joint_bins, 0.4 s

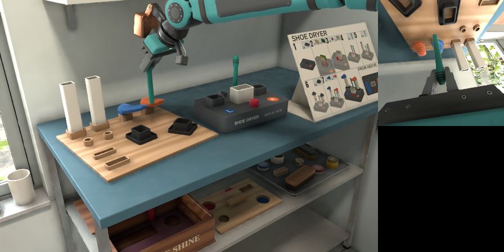R joints -13 0 100 -2 36 3, 792 168 218, 67 14 -73, -20 98 0, 20. Camera -53 698 471, 71 -57 -41, -64 -77 -3

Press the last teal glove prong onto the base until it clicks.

155 120 133 129 127 125 0
